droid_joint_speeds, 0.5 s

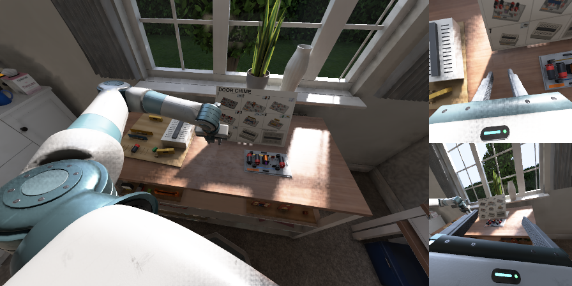R joints -36 25 76 131 -50 77 -26, 279 -445 314, 77 63 -7, 57 -73 -38, 128. L joints 74 53 -89 134 -128 93 101, 526 270 112, 37 14 -92, 35 -94 0, 42. Torso joints 691. Base. Head 30 50. Camera 120 38 652, 56 32 -76, 49 -87 0

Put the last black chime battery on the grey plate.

[0.00, 0.00, 0.00, 0.00, 0.00, 0.00, 0.00, 0.00, -0.11, 0.70, 0.02, 0.11, -0.03, -0.39, -0.47, 0.67, 0.000, 0.000, 0.000, 0.000, 0.00, 0.00]
